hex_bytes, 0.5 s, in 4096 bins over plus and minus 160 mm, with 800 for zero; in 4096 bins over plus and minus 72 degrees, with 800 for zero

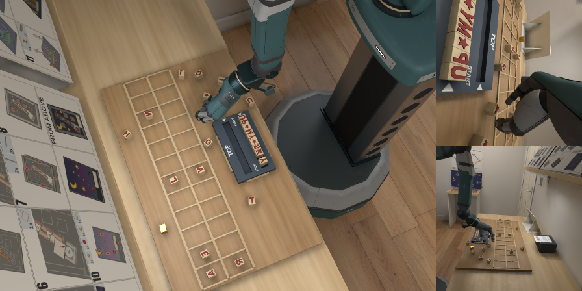R -16 1146 596, -54 78 31, -49 0 -87, 19, tips 15 23 124, 15 71 126, 7 44 74. Base. Camera 1206, 2 92 39, 100 -2 0

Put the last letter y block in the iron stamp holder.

8997EB8937CF7807C7D2680481A7FF8067D5801800800800800800800
